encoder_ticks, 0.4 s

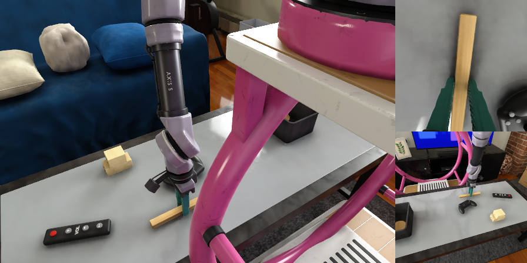R joints 88 103 10 102 29 -31 -101, 303 -387 17, 0 0 -100, 0 -100 0, 21. Camera 495 37 662, -39 -68 -62, -86 51 -1
3045,3219,2157,3203,2379,1698,897,21

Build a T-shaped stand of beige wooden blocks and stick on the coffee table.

3044,3199,2157,3228,2379,1695,904,11
